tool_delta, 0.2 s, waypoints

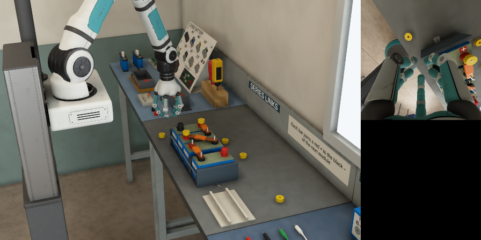R -74 861 1821, 0 100 -1, 45 -1 -90, 37, tips 0 -26 146, 25 -9 146, 17 21 147, -15 22 147, -25 -8 147. Base. Camera 1858, -1 44 90, 100 3 0

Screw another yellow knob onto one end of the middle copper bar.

R496458522501499447499t500501500i500501500m500500500r499501500l500500500 B500500500
